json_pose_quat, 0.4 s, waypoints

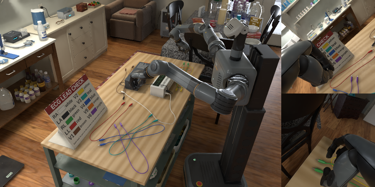R 224 -795 128, 1 -32 -95, -95 30 -11, 12, tips 18 27 108, 26 66 109, 6 44 74, -13 40 66. L 613 141 359, 17 -10 -98, -83 52 -20, 0, tips 16 -42 121, 24 -53 125, 6 -51 124, -13 -52 121. Base. Camera 564 1322 1129, 2 -82 -57, -100 -2 0
{"right": {"position": [0.224, -0.795, 0.128], "rotation": [0.088, 0.576, -0.802, 0.135], "gripper": 0.012, "thumb": [0.018, 0.027, 0.108], "index": [0.026, 0.066, 0.109], "middle": [0.006, 0.044, 0.074], "ring": [-0.013, 0.040, 0.066]}, "left": {"position": [0.613, 0.141, 0.359], "rotation": [0.048, -0.484, 0.869, -0.086], "gripper": 0.000, "thumb": [0.016, -0.042, 0.121], "index": [0.024, -0.053, 0.125], "middle": [0.006, -0.051, 0.124], "ring": [-0.013, -0.052, 0.121]}, "base": [0.000, 0.000, 0.000]}

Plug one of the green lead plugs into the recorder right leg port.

{"right": {"position": [0.223, -0.795, 0.050], "rotation": [0.093, 0.569, -0.806, 0.131], "thumb": [0.018, 0.026, 0.108], "index": [0.026, 0.067, 0.109], "middle": [0.006, 0.044, 0.075]}, "left": {"position": [0.613, 0.142, 0.296], "thumb": [0.016, -0.042, 0.122], "index": [0.024, -0.051, 0.124], "middle": [0.006, -0.050, 0.124]}}
